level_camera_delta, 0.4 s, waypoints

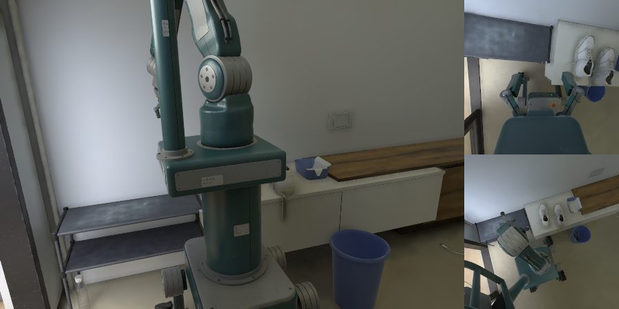R -247 184 1186, -6 84 54, 90 -19 40, 63. Base. Camera 1052, -1 29 96, 100 3 0

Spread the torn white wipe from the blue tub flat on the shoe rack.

R628540563483519500497 B500500500
